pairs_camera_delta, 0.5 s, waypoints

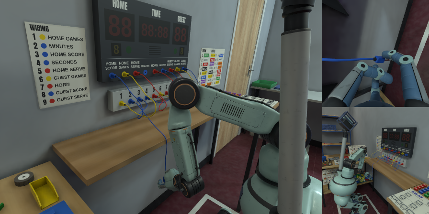R 20 352 901, -38 24 90, 15 97 -20, 38, tips 0 28 102, 23 13 147, -23 13 147. Base. Camera 1262, 5 -95 -32

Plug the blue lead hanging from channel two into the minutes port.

position x=+0 y=+0 z=+0 grip=-28 thumb thumb_x=+0 thumb_y=+0 thumb_z=+1 index index_x=-14 index_y=-8 index_z=-3 middle middle_x=+14 middle_y=-8 middle_z=-3 | base forward=+0 left=+0 turn_left=+0.0
